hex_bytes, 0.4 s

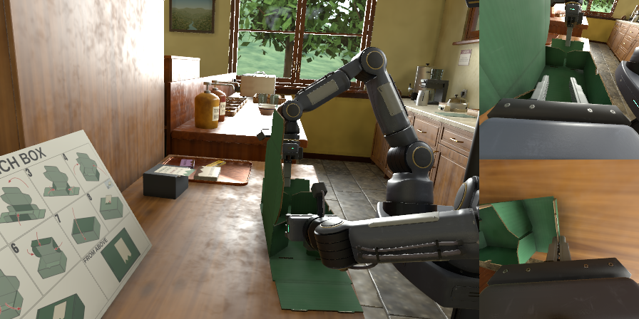R 165 353 1058, 1 96 -28, -1 28 96, 2. L 162 347 780, -11 23 97, 99 0 11, 41. Base. Camera 419, 1 26 97, 100 -5 0

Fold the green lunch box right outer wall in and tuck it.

80069B6826D48127F9FFF8008008008008008009FC800800800
